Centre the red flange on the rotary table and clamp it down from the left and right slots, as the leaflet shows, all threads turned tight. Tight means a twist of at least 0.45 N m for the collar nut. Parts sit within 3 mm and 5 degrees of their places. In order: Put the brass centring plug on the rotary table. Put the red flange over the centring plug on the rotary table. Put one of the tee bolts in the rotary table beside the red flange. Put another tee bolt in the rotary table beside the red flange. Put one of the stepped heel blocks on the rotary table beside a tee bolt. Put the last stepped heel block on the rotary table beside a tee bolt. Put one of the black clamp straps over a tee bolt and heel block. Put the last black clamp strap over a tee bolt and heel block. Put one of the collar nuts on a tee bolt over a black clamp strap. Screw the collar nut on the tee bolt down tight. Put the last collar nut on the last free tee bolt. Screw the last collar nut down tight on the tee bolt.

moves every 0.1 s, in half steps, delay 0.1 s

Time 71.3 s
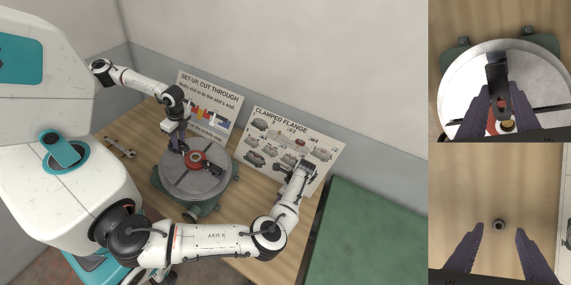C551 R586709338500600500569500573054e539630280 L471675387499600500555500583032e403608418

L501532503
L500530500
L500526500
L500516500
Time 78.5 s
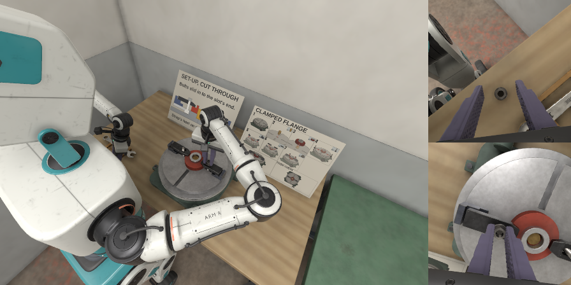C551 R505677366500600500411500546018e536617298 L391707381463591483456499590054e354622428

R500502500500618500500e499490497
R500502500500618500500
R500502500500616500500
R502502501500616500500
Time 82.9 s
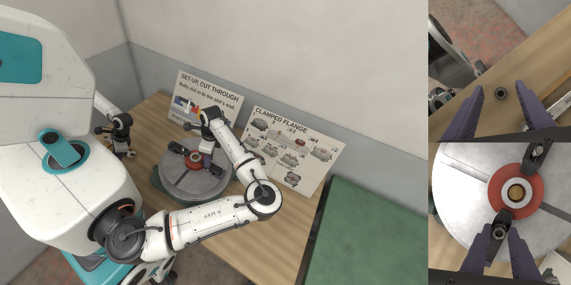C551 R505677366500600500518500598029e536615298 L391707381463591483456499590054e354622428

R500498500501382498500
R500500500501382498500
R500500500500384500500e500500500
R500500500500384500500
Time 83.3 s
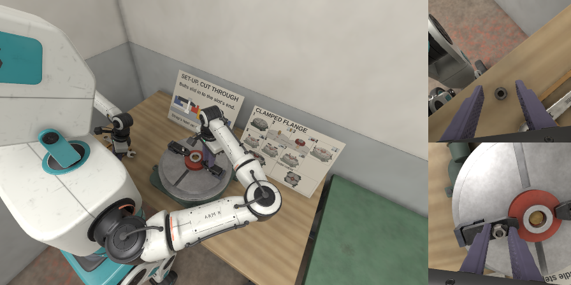C551 R505677366500600500436500577029e536617298 L391707381463591483456499590054e354622428

R500500500500384500500
R500500500500392500471
R499500502500432500500
R499500502500476500500
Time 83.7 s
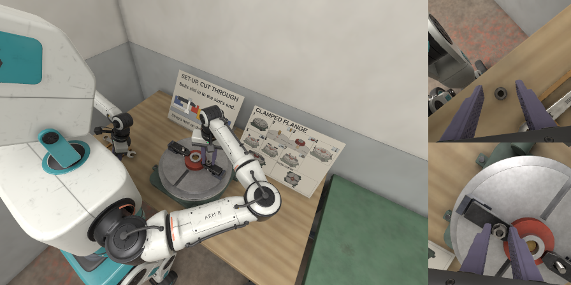C551 R505677366500600500400500507029e536618298 L391707381463591483456499590054e354622428

R500500500
hold
R500500500500500500500
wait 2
R500500500500548500500e500490496
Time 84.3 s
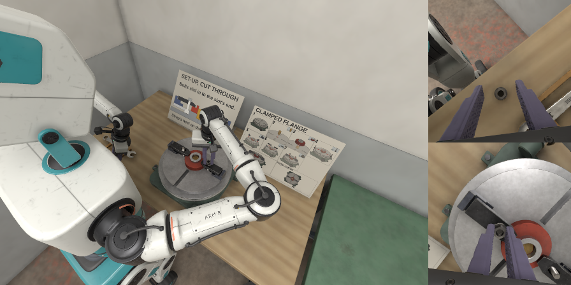C551 R505677366500600500400500502018e536618298 L391707381463591483456499590054e354622428

R500500500500598500500
R500500500500616500500
R500500500500616500500
R500500500500616500500e500490496
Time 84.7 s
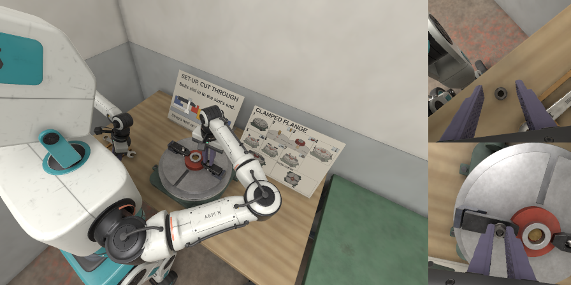C551 R505677366500600500417500556018e536617298 L391707381463591483456499590054e354622428

R498500499500616500500
R498500499499616502500
R498500499499616502500
R497500501501616503500e499494502
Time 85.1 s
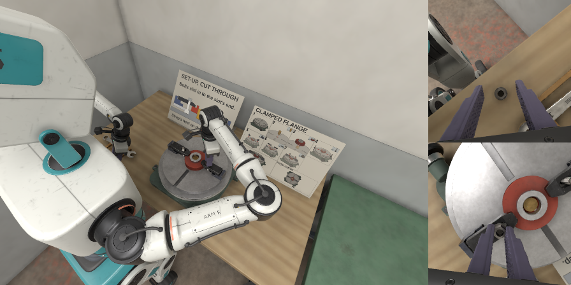C551 R505677366501600500489500599018e536616298 L391707381463591483456499590054e354622428

R497500501502616501500
R497500501501618503500e499490497
R499500502501618503500
R499502502499616502500
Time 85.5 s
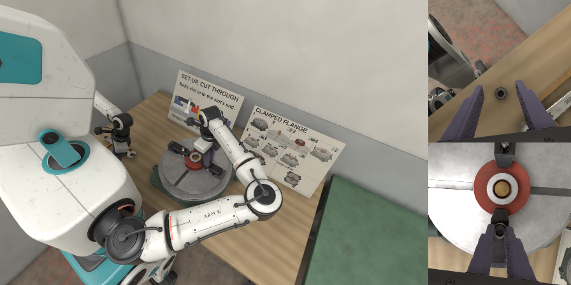C551 R505677366501600500570499572018e536614298 L391708381463591483456499590054e354622428

R499502502499616502500e499492502
R499502502502616501500
R499502502502616501500
R499502502502616501500e498492499
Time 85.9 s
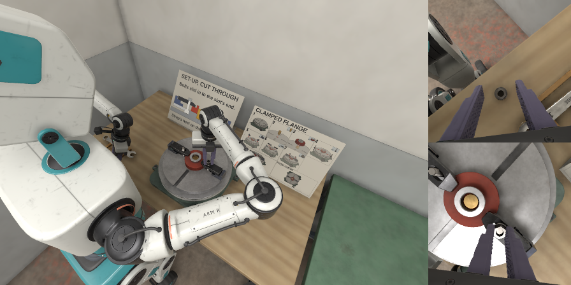C551 R505677366501600500600499493018e535612298 L391707381463591483456499590054e354622428

R499502502502618501500
R499502502502618501500
R499502502502616501500e498490499
R501502503502616501500
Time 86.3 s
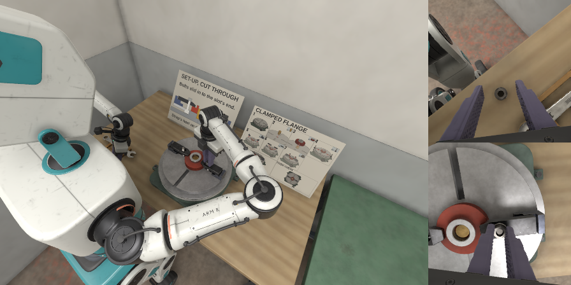C551 R505678366501600500559499419018e535611298 L391707381463591483456499590054e354622428

R501502503502616501500
R501502503502616501500e500494496
R499502502502610501511
R500502500502570501500
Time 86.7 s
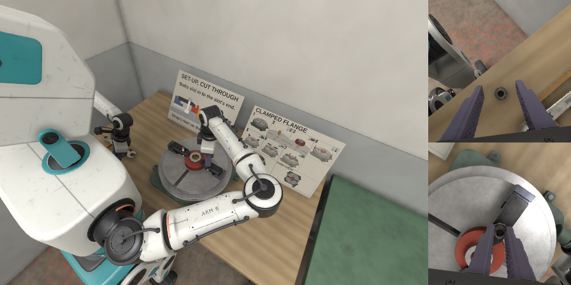C551 R505678366500600499476499403018e535609298 L391707381463591483456499590054e354622428

hold
hold
hold
hold
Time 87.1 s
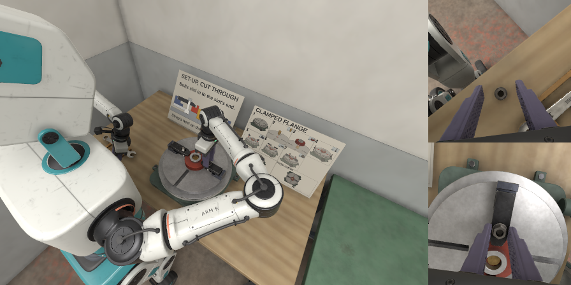C551 R505678366500600500448500415029e535608298 L391707381463591483456499590054e354622428

R500498500500492500500
R500498500500452500500e499500502
R500500500500408500500
R500500500500388500500
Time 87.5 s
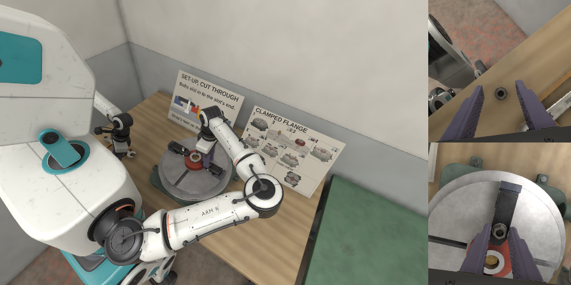C551 R505678366500600500461500408029e535608297 L391707381463591483456499590054e354622428

R500500500500384500500e502504497
R502500501500384500500
R500500500500384500500
R500500500500384500500
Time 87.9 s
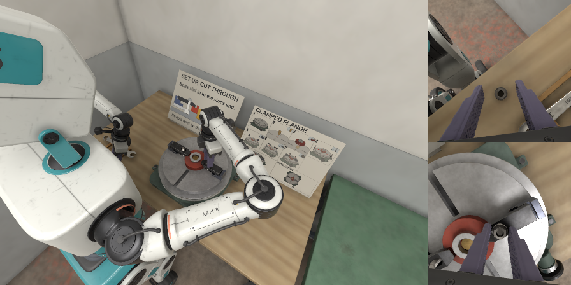C551 R505678366500600500544500410029e535610297 L391707381463591483456499590054e354622428

R500500500500382500500e502504497
R500500500500382500500
R500500500500384500500
R500500500500384500500
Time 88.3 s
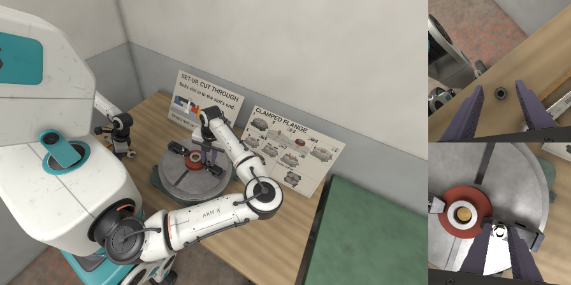C551 R505678366500600500597500476029e535612298 L391707381463591483456499590054e354622428

R500500500500384500500e501502498
R500500500501384498500
R500500500501384498500
R500500500500384500500
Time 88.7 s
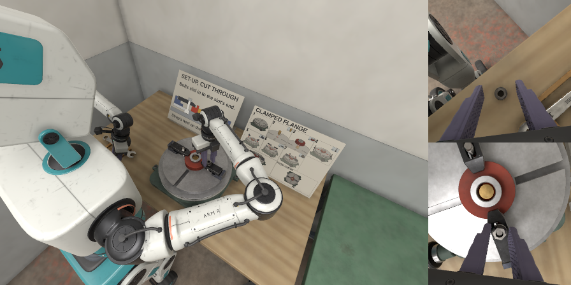C551 R505678366500600500581500559029e536613298 L391707381463591483456499590054e354622428

R500500500500384500500e501502498
R500500500500382500500
R500500500500382500500
R500500500500384500500
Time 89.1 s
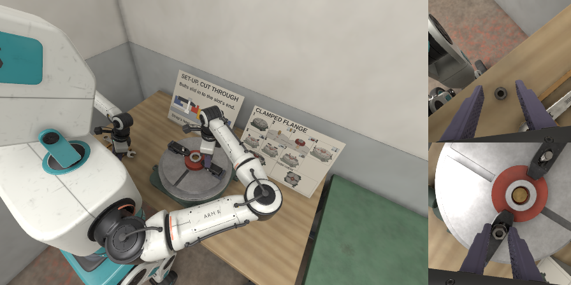C551 R505678366500600500507500600029e536615298 L391707381463591483456499590054e354622428

R500500500500384500500e501502498
R500500500501384498500
R500500500501384498500
R500500500500384500500
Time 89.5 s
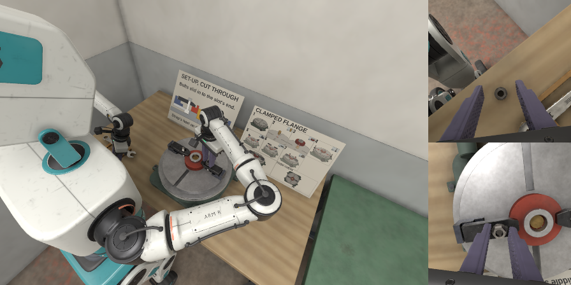C551 R505678366500600500428500569029e536616298 L391707381463591483456499590054e354622428

R502500501500392500471e500502500
R500502500500432500500
R500500500500474500500
hold
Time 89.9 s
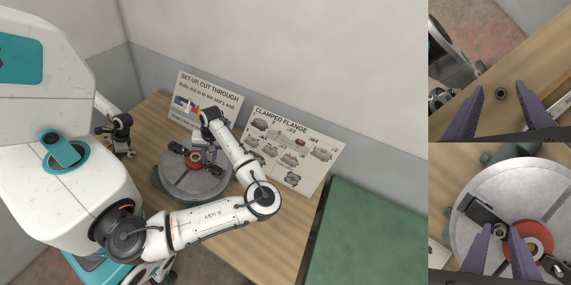C551 R505678366500600500400500504023e536617298 L391708381463591483456499590054e354622428

hold
hold
R500500500500550500500
R500500500500598500500
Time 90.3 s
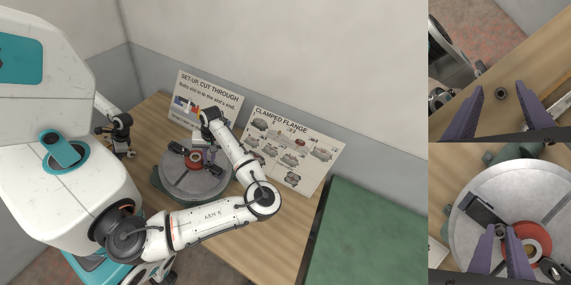C551 R505678366500600500400500506018e536618298 L391707381463591483456499590054e354622428

R500500500500616500500e499494502
R500500500500616500500
R498500499500616500500
R497500501500616500500e500488496
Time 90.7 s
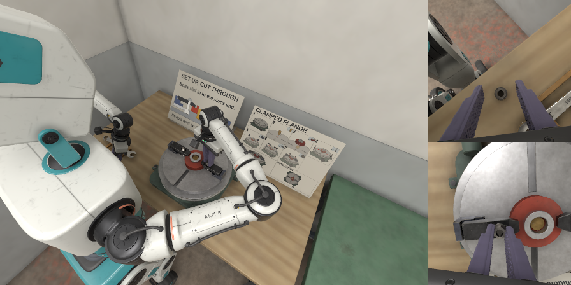C551 R505678366501600500440500580018e536617298 L391707381463591483456499590054e354622428

R497500501501616503500
R499500502501616503500
R499500502501616503500
R497500501500618500500e499494502
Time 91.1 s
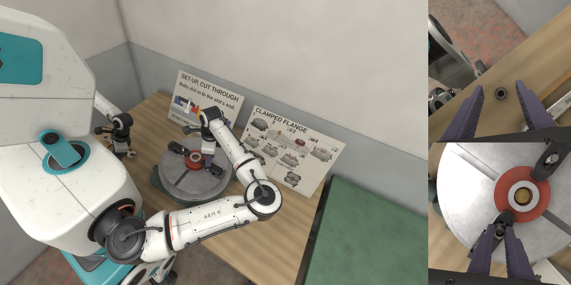C551 R505678366500600500522500598018e536615298 L391707381463591483456499590054e354622428

R497500501500618500500
R499500502502616501500e499490497
R499500502501616503500
R499500502501616503500
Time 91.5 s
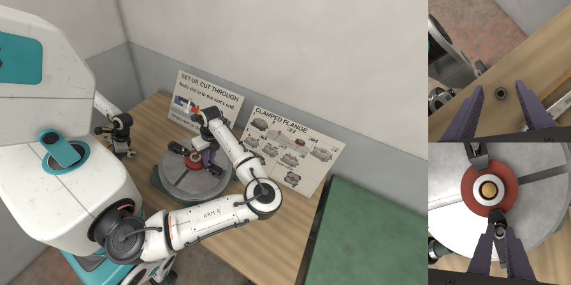C551 R505678366501600500589499546018e536614298 L391707381463591483456499590054e354622428

R499500502502616501500e499492497
R499500502502616501500
R499500502502618501500
R499500502502618501500e499490497
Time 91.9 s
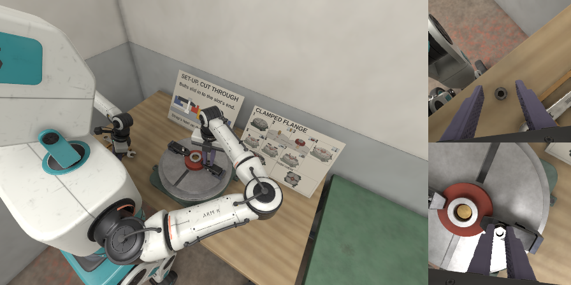C551 R505678366500600500592500462018e535612298 L391707381463591483456499590054e354622428

R499500502502616501500
R499500502502616501500
R501500503502616501500e498492499
R501500503502616501500
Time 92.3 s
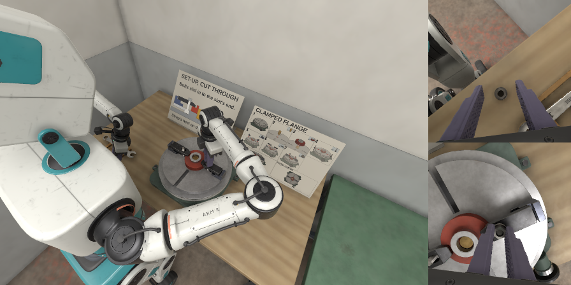C551 R505678366500600500530500405018e535611298 L391707381463591483456499590054e354622428

R502500501502618501500e498486496
R500500500500610500511
R500500500500568500500
R500500500501524498500
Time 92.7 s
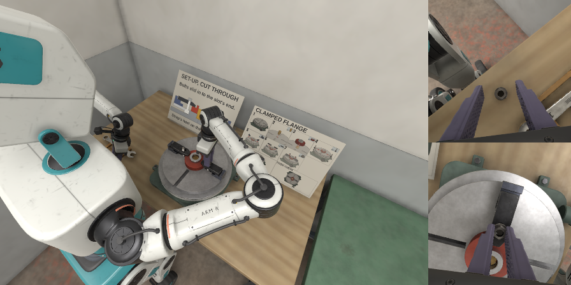C551 R505678366500600499452499413018e535608297 L391707381463591483456499590054e354622428

hold
hold
hold
R500500500502492501500
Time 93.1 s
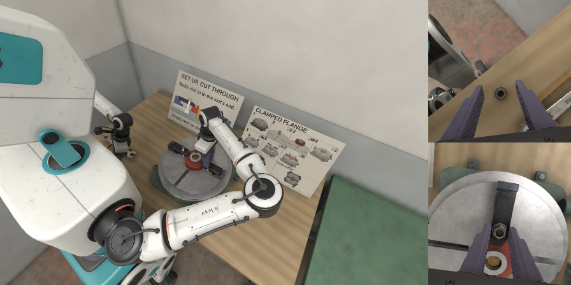C551 R505678366500600500448500415029e535608297 L391707381463591483456499590054e354622428

R500500500500452500500
R500500500500408500500
R500502500500388500500e502508501
R500502500500384500500
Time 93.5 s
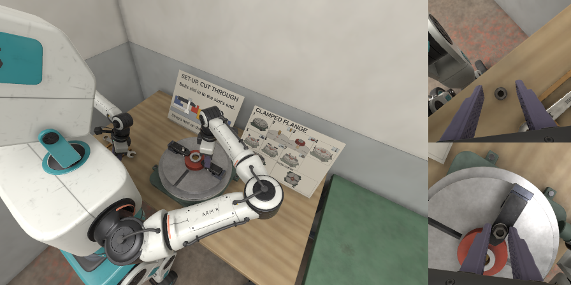C551 R505678366500600501491501400029e535609297 L391707381463591483456499590054e354622428

R500500500500382500500
R500500500500384500500
R500500500500384500500e500504500
R500500500500384500500
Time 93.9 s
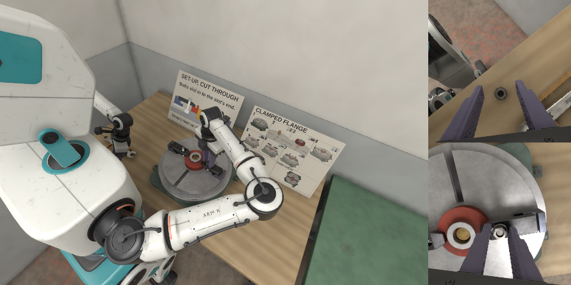C551 R505678366500600501570501429029e536612297 L391708381463591483456499590054e354622428

R500498500501384498500
R500498500501384498500
R500502500498382499500e501504503
R500502500498382499500
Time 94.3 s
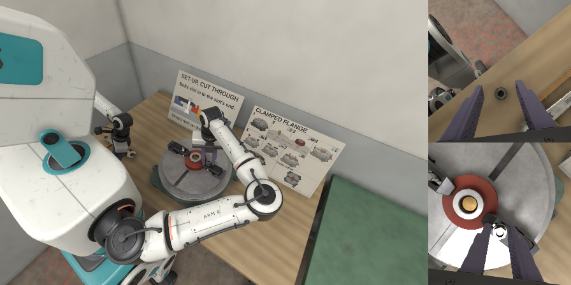C551 R505678366500600500600500508029e536614297 L391707381463591483456499590054e354622428

R499500502500384500500
R500500500500384500500e502506497
R502500501501384498500
R500498500501384498500
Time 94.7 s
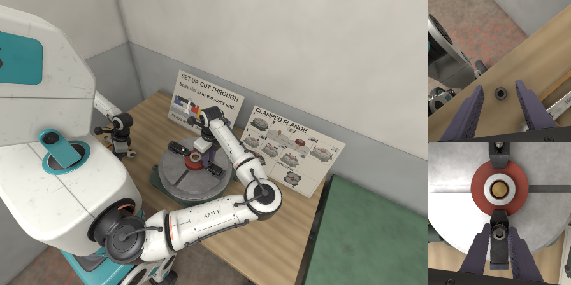C551 R505678366500600500558500582029e536615298 L391708381463591483456499590054e354622428

R500500500500384500500e501504498
R500500500500384500500
R500500500500384500500
R500500500500382500500e501502498
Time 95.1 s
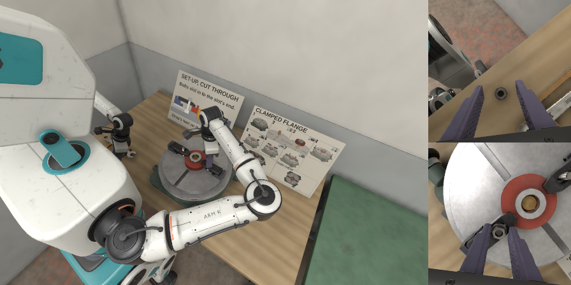C551 R505678366500600500475500597029e536616298 L391707381463591483456499590054e354622428

R500500500500382500500
R500500500500384500500
R500500500500384500500
R500500500500392500471e501504498
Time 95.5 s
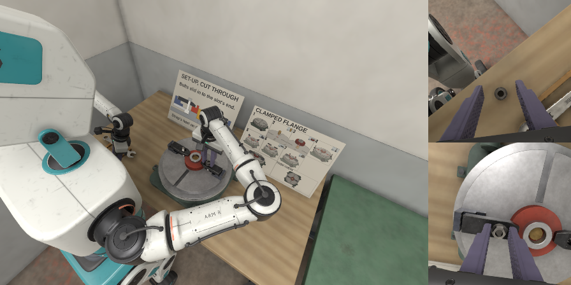C551 R505678366500600500409500542029e536617298 L391707381463591483456499590054e354622428

R500500500500432500500
R500500500
R500500500500496500500
hold
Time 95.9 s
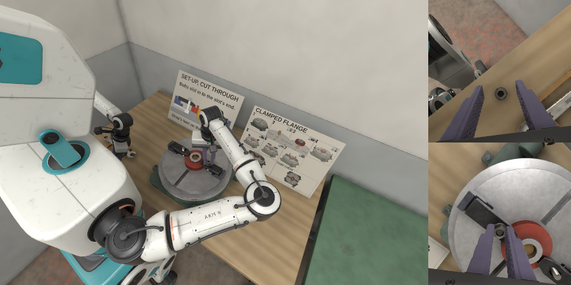C551 R505678366500600500400500503018e536618298 L391707381463591483456499590054e354622428

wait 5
R501502498
hold
hold
R498502499500548500500
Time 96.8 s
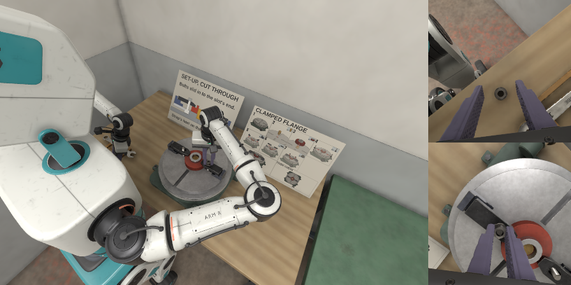C551 R505678366500600500400500502018e536618298 L391707381463591483456499590054e354622428

R498502499500598500500
R498502499500616500500e499494502
R498502499499616502500
R498502499499616502500e499494502
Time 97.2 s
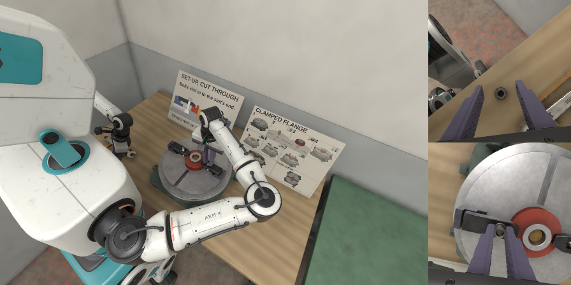C551 R505678366500600501417500556018e536617298 L391707381463591483456499590054e354622428

R498502499499616502500
R498502499499616502500e499490497
R498502499499616502500
R498502499499616502500
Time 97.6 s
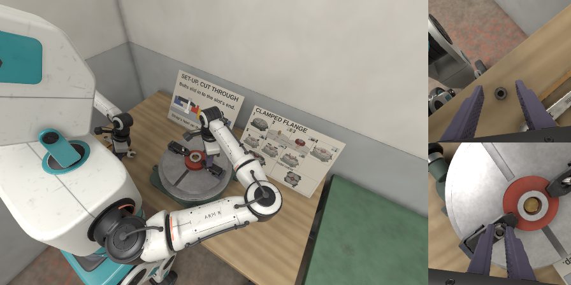C551 R505678366500600501489499599018e536616297 L391708381463591483456499590054e354622428

R497502501499616502500
R497502501499618502500e499492502
R497502501499618502500
R497502501500616500500
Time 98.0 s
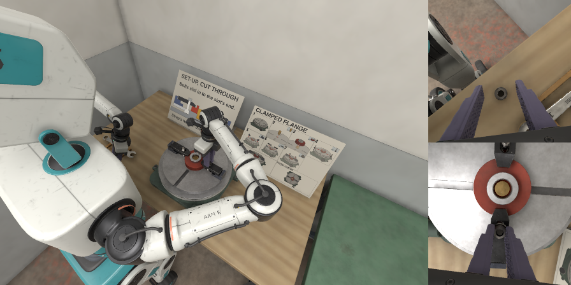C551 R505678366500600500570500572018e536615298 L391707381463591483456499590054e354622428

R499502502502616501500e499490497
R499502502501616503500
R499502502501616503500
R499502502500616500500
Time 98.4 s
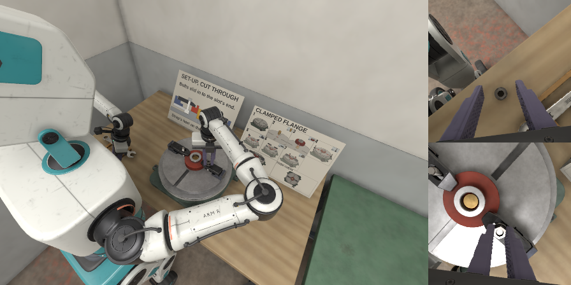C551 R505678366500600500600500493018e536613297 L391707381463591483456499590054e354622428

R499502502500616500500e499490497
R499502502502618501500
R500502500502618501500
R502502501502616501500e498490499
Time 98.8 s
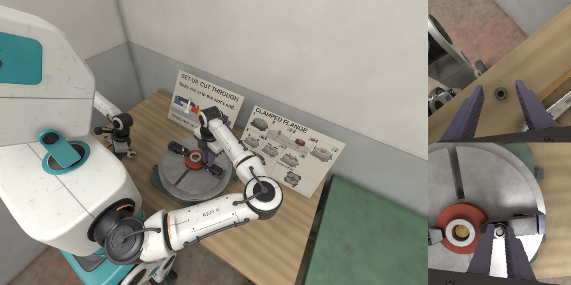C551 R505678366501600500559500419018e535611297 L391708381463591483456499590054e354622428

R502502501502616501500
R500502500500616500500
R500502500500608500511 L500500500
R500502500500568500500e499492497
